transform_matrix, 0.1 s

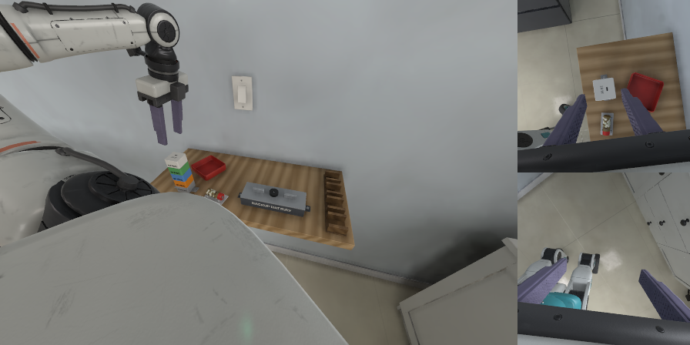R 295 -229 229, 0 0 -100, 0 -100 0, 128. L 175 611 234, -17 20 -96, 77 64 0, 62. Base. Head 55 40. Camera 119 69 482, 44 63 -64, 82 -58 0
right matrix: 1.000 -0.001 0.001 0.295 -0.001 -1.000 -0.001 -0.229 0.001 0.001 -1.000 0.229; gripper: 0.128
left matrix: -0.617 0.769 -0.166 0.175 0.741 0.639 0.204 0.611 0.263 0.003 -0.965 0.234; gripper: 0.062
base: 0.000 0.000 0.000
head: 0.954 0.698

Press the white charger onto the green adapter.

right matrix: 1.000 -0.001 0.001 0.295 -0.001 -1.000 0.000 -0.229 0.001 0.000 -1.000 0.229
left matrix: -0.617 0.770 -0.164 0.176 0.742 0.638 0.204 0.610 0.262 0.004 -0.965 0.237
head: 0.953 0.698
